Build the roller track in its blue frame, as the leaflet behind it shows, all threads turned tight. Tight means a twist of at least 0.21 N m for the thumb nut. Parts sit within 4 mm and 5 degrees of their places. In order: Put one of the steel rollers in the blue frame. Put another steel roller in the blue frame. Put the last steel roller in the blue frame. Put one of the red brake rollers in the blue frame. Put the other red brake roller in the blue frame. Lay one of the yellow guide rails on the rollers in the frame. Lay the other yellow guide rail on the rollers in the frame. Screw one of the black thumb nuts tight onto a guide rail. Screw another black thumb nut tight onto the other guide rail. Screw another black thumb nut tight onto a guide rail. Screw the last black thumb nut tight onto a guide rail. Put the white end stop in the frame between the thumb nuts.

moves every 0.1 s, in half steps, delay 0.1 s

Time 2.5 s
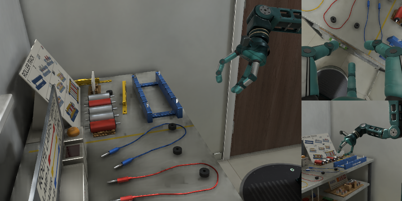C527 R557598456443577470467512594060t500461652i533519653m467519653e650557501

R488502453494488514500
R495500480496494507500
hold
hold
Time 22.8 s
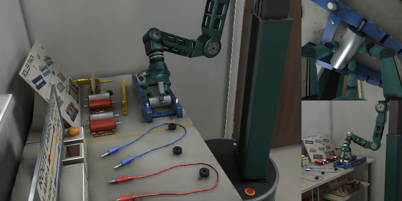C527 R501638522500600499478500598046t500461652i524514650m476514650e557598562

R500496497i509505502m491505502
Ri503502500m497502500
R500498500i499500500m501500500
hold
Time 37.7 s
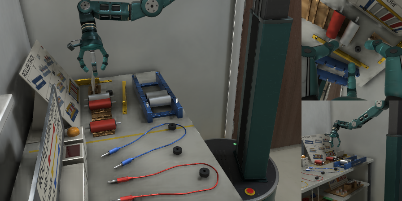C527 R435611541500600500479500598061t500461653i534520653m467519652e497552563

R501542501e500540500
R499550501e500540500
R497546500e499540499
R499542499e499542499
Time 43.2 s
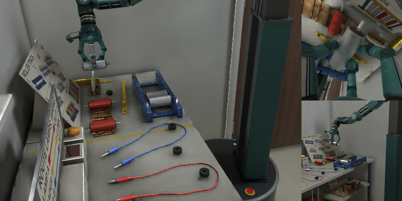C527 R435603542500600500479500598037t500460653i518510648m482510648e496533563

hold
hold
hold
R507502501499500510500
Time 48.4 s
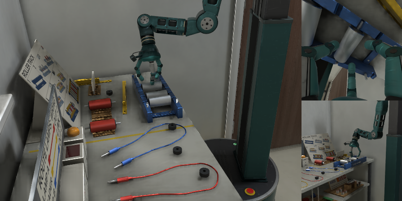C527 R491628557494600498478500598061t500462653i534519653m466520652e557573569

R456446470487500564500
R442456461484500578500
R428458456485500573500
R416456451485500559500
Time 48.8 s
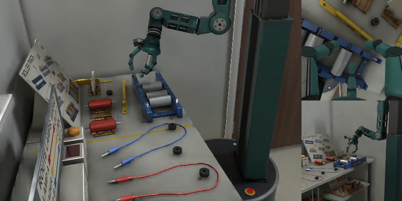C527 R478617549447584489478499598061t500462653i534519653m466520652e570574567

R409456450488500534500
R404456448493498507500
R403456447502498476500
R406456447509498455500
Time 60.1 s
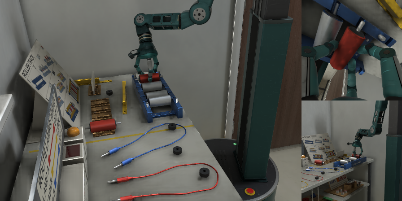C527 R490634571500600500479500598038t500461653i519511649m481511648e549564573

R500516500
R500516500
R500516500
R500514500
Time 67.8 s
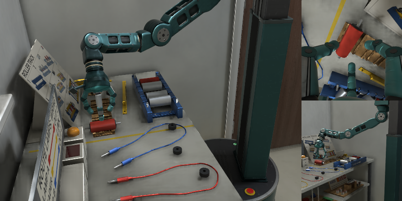C527 R448631484500600500479500598061t500461653i534519653m467519653e503573532

R500508500e500516500
hold
hold
hold
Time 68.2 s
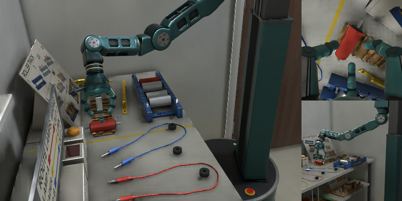C527 R448633484500600500479500598061t500461653i534519653m467519653e502577532

hold
R501510501
R501518501
R500522500
R500522500
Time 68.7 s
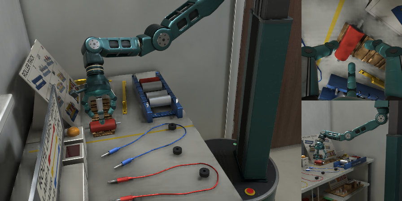C527 R448635484500600500479500598061t500461653i534519653m467519653e503577532

R500522500
R500522500
R500520500
R500518500t500502499i498499499m501499499
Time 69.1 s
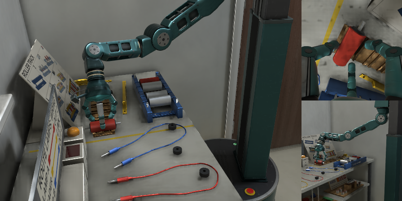C527 R448639484500600500479500598061t500461653i534519653m467519653e502577532

R500512500i498499500m501499500
R499504501t500503500i497498500m502499500
Rt500503499i497498499m503498499
R499500504t500508498i491495497m509495497
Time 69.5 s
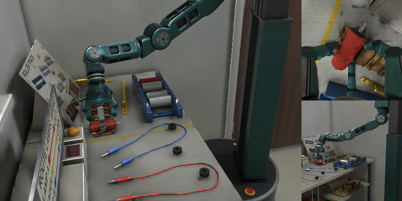C527 R448642484500600500479500598057t500463653i531518653m468518652e502577532

R499500504t500515496i483490494m517490494
R499500504t500522492i476486489m524486489
Rt500525490i476486487m524486488
R500500503t500525491i481489490m519489491
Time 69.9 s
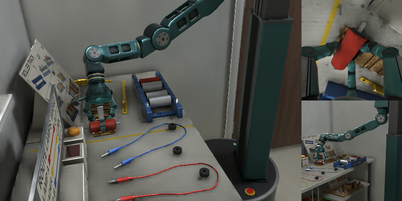C527 R448642485500600500479500598041t500463652i521512649m479512649e502577533

Rt500525491i485491492m515491492
Rt500525492i488493494m513493494
Rt500524492m512493494
Ri489494494m511494494
R500498500t500523493i490494495m510494495
R500492500
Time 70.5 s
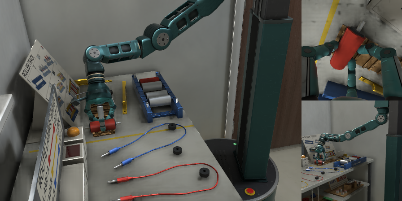C527 R448642485500600500479500598038t500461653i519511648m481511648e502577533

R500482500e499478499
R500468500e499462499
R500456500e499452499
R503448500t500522493i491495495e500456500
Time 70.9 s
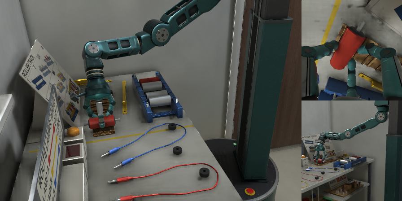C527 R447637485500600500479500598038t500461653i519511648m481511648e502573533

R500440500e500456500
R500448500e500456500
R501452501e500454500
R501456501e499454499
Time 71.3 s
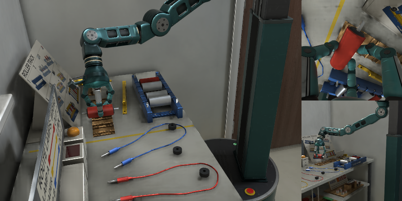C527 R448625485500600500479500598038t500461653i519511648m481511648e502564533

R500452500e499454499
R500454500e499454499
R500454500e499454499
R501454501e499454499
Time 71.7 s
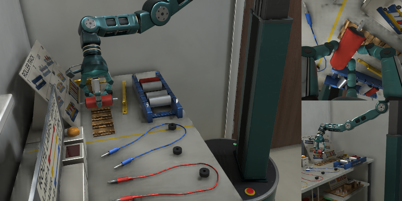C527 R448614485500600500479500598038t500461653i519511648m481511648e502551533

R500452500e499454499
R500456500e499454499
R500456500e499454499
R501460501e499454499
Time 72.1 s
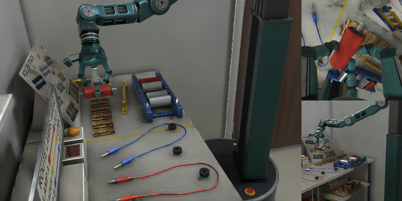C527 R448606485500600500479500598038t500461653i519511648m481511648e502544533

R501470501e499456499
R500484500e499474499
R500494500e497494497
Re499504499
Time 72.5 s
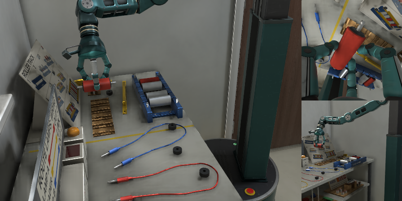C527 R448601485500600500479500598038t500461653i519511648m481511648e502535533

hold
hold
hold
R506502509496500507500
R514506517490500515500
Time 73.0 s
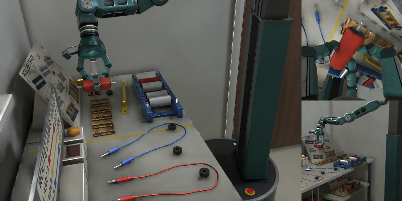C527 R448601485499600500479500598038t500461653i519511648m481511648e504539534

R521508524489500520500
R521506524489500520500
R524510530486500525500
R534516540480500534500
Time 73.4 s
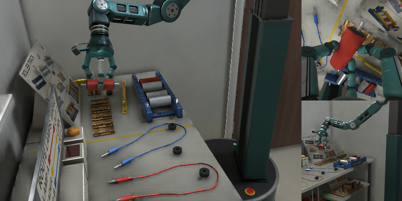C527 R451602489487599492479505598038t500461653i519511648m481511648e513554540

R542520551477500539500
R549522561476500544500
R559528574476500546500
R567532583480500542500
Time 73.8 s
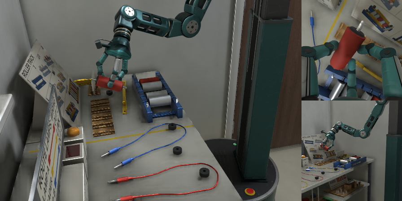C527 R460607501456586475475516596038t500461653i519511648m481511648e545577558

R569532584488502531500
R566532584497502517500
R564534583507502501500
R563534581514502483500
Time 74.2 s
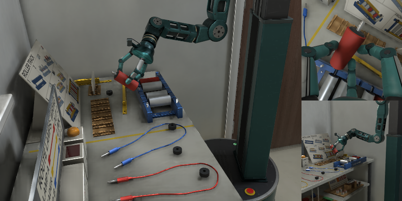C527 R474614520440574469473517595038t500461653i519511648m481511648e570581568

R560532581523502463500
R557530581529502447500
R552530575532502432500
R542534565532500432500
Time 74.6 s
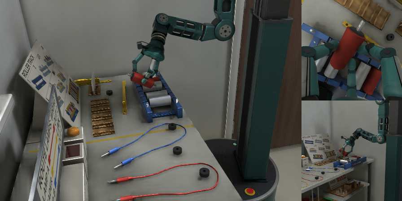C527 R487620535459589481476510597038t500461653i519511648m481511648e571581568

R529536550526500444500
R520538531519502462500
R511540517511502480500
R506534506504500493500
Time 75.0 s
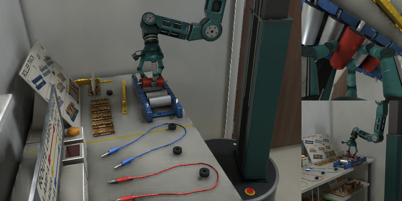C527 R495630547498600499479501598038t500461653i519511648m481511648e558581567

R501518501
hold
hold
R499504499
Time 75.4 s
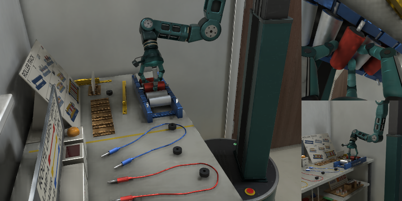C527 R496633547500600500479500598038t500461653i519511648m481511648e558581567

R500510497500500497500
R500514497
R500516500
R500516500
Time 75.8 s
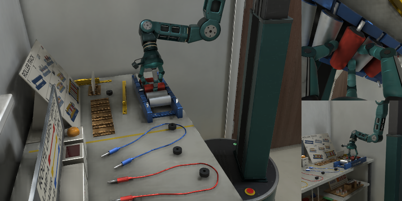C527 R496635547501600500479500598038t500461653i519511648m481511648e557580567

R500514500
R500512500
hold
hold
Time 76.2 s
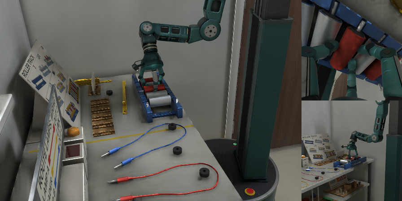C527 R496637547501600499479501598038t500462652i519511648m481511648e557580567

hold
R501510499t500520494i492496497m508496496
R500508497t500513497i501500501m499500500
R501506496t500503500i511506504m489506504
R503504494t500501500i514508504m486508504
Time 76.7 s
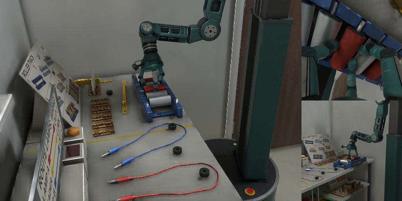C527 R496637547501600499479501598038t500461652i519511648m481511648e557580567

R501502493t500500501i516509504m484509504
R501500496t500499500i517510504m483510504
R501500499i516509503m484509503
Rt500495501i514508503m486508503
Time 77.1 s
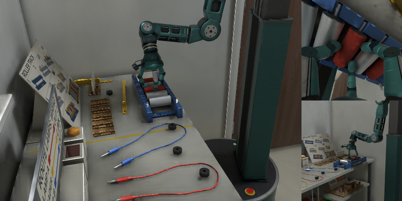C527 R496636545501600499479501598051t500466652i529517651m471517651e557581567

Rt500493501i513507502m488507502
hold
Rt500491502
Rt500490502m490506501
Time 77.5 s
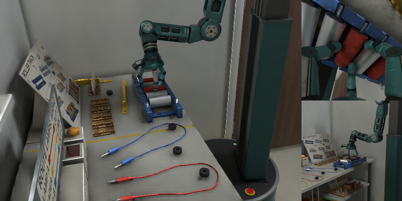C527 R496636545501600499479501598057t500467651i533519652m467519652e557581567

Rt500489502
Rt500488503
Rt500488503i509505502m491505502
Rt500487503
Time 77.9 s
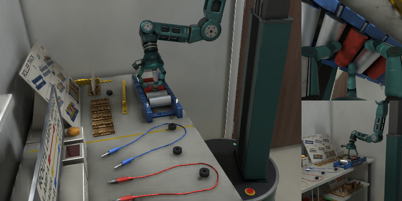C527 R496635545501600499479501598059t500466652i534520652m466520652e557580567

Rt500487502m492505502
Rt500487502
Rt500486501
Rm492504501
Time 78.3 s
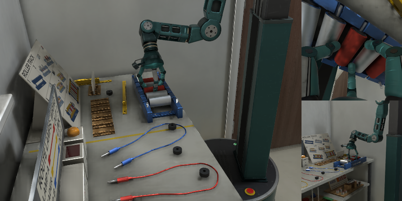C527 R496635545501600499479501598060t500464652i534520653m466520653e557580567

R500512506
Rt500487502i508505501m493504501
Rt500487502
R500506506
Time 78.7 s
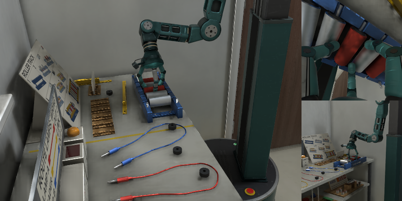C527 R496635545501600499479501598061t500462652i534520653m466520653e557580567

R500482506
R497460506501502504500t500497502i501500501m500500501
R486452506494510523500t500511500i490494500m510494500
R472458505488518542500t500513499i489493499m512493499
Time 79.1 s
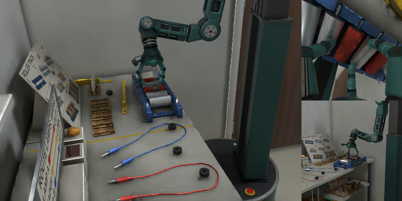C527 R495629546497600499480500598071t500455654i538522654m463521654e560581567

R450478512481530558500t500513499i488493499m512493499
R428492518477540559500t500507499i494497499m507496499
R406498525481548532500t500506500i495497500m506497500
R394502523484550496500t500505500i496498500m503498500
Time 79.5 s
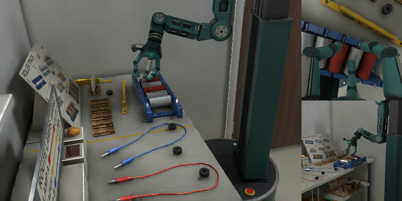C527 R484624548463592491499509600042t500470653i525515653m475514653e570581567

R397506517493546459500t500506498i492495497m508495497
R415512513502538436500t500502500i498499500m501500500
R445526509505526445500
R472540505503514466500
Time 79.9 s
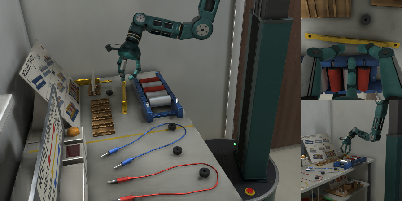C527 R462627553488599498537506593030t500475652i520511652m481511652e539576568

R491548503503506483500
R497542503
R499526501
R500510500500502500500
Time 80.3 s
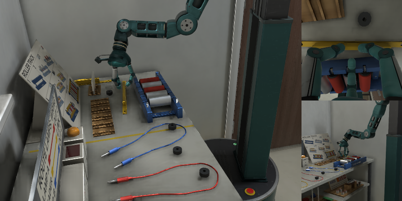C527 R460636553500600500541500591033t500475653i521512653m479512653e533573568

hold
R500500500
R500500500
R500508500
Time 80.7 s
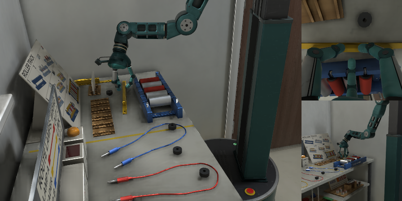C527 R460637553500600500542500591033t500475653i521512653m479512653e533573568

R500518500
R500524500
R500522500
R501522499501500501500
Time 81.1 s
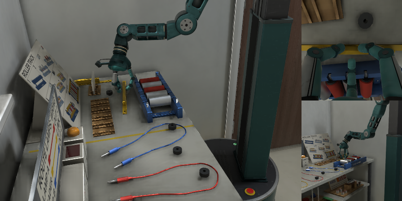C527 R460640553500600500542500591033t500475653i521512653m479512653e533573568

R501520499
hold
R500504500
Rt500501500i499499500m501499500
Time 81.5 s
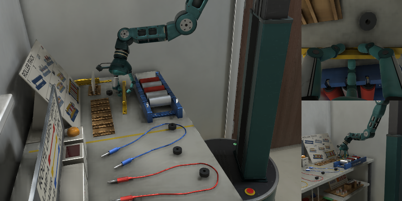C527 R460644553500600501542499591033t500475653i521512653m479512653e533573568

Ri498499499m502499499
R499498501t500506498i493496497m508496497
Rt500503500i499499500m502499500
R499500499t500503499i496498499m504498499
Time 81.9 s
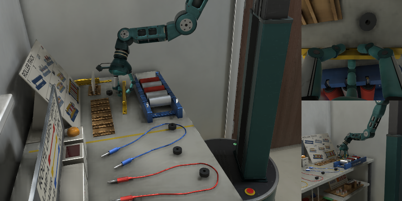C527 R460644553500600501542500591024t500478652i517510651m483510651e532573568

Rt500506497i492495496m509495496
Rt500514494i482490490m518489490
Rt500516492i481489488m520488487
Rt500509496i487493493m516491491
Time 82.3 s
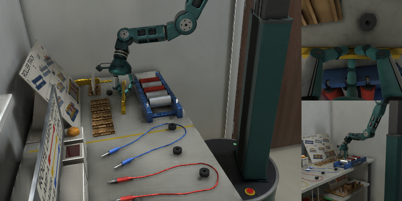C527 R460644553500600501542500591012t500486649i511506648m485509651e532573568

Rt500508496i486492492m520489488
Rt500509495i484491489m523487485
R499500501t500510494i483490488m524486484
hold
Rm526485483
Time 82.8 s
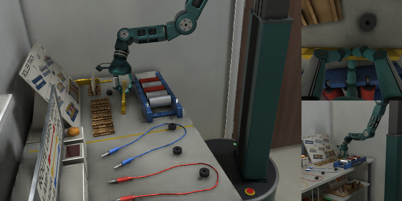C527 R460644553500600501542500591008t500491647i508505648m484509651e532573568

Ri484491487
Rt500509495i483490487m527485482
R500494500
R500480500
R500464500
R500458500
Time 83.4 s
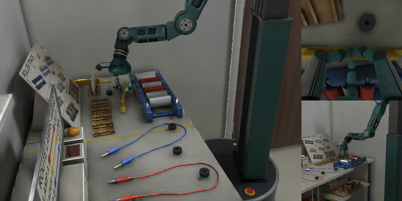C527 R460642553500600501542500591007t500492646i507504647m484509651e532573568

R500464500t500508495i484491488m526485482
R500478500
Rt500507496m526485483
hold
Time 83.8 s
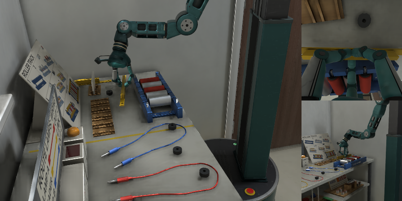C527 R460635553500600500542500591007t500492646i507504647m484509651e533573568

hold
R504472499
R511444497500498500500
R530434496500496500500i485491489
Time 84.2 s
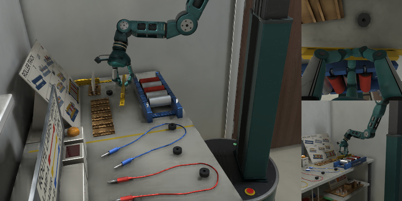C527 R460633553500600501542500591007t500492646i507504647m484509651e534574568

R552442493500496497500
R578462488501494496500
R598482485501490496500m525485483
R608494484503490494500
